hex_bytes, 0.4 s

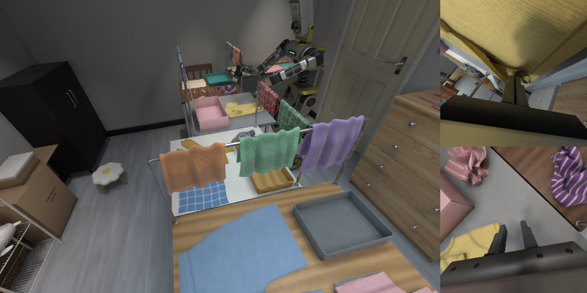R 70 681 1681, -38 91 14, 34 0 94, 30. L 305 767 1458, -8 64 -76, 92 34 19, 2. Base. Camera 1583, -4 64 77, 100 6 0

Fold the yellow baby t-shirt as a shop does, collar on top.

800800800800800800BA96D87D486E7D190E835F92800800800
